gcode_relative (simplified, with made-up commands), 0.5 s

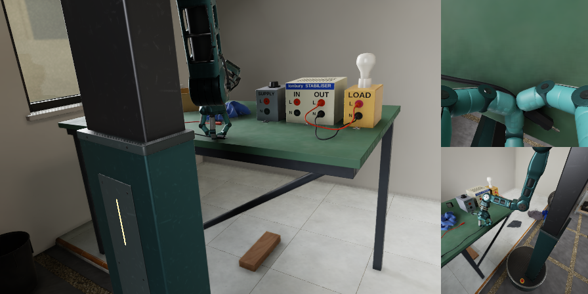R 349 236 0, 0 2 -100, 12 -99 -2, 1, tips 0 -8 133, 10 6 136, -6 4 136. Base. Camera -435 -523 305, 70 65 -30, 66 -74 -8

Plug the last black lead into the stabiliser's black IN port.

G91 G1 X-0.3 Y-0.1 Z29.6 A0.0 B0.0 C0.0 S8.6
M100 (thumb) 0.0 1.0 -0.9
M100 (index) -1.4 -1.2 -1.1
M100 (middle) 1.0 -1.0 -0.7
